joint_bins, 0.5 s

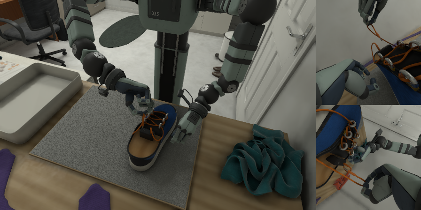R joints 101 11 47 68 -23 -23 -144, 626 99 202, 71 55 -44, -61 80 1, 0, tips 15 32 91, 16 43 92, 5 37 54, -8 35 48. L joints 107 22 2 99 -44 40 -38, 590 182 71, 42 -37 -83, -89 2 -46, 6, tips 19 -26 91, 15 -54 92, 5 -36 62, -8 -34 55. Torso joints 742. Base. Camera 939 225 582, -68 -19 -71, -30 95 3

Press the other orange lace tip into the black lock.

128 128 128 128 128 128 128 0 128 128 128 128 128 128 128 128 128 128 128 128 151 119 142 141 179 163 139 20 127 128 128 128 128 128 128 128 128 128 128 128 128 128 128 128
